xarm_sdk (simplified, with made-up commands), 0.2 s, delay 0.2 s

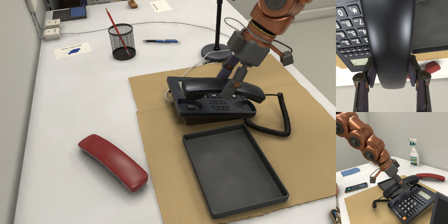R 493 -363 115, 46 -6 -88, 14 99 1, 48. Camera 741 195 556, -15 -74 -65, -97 23 -5
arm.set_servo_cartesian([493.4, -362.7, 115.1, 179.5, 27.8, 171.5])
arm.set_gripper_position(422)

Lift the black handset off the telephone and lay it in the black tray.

arm.set_servo_cartesian([501.8, -314.8, 142.6, 178.1, 24.0, 154.9])
arm.set_gripper_position(340)
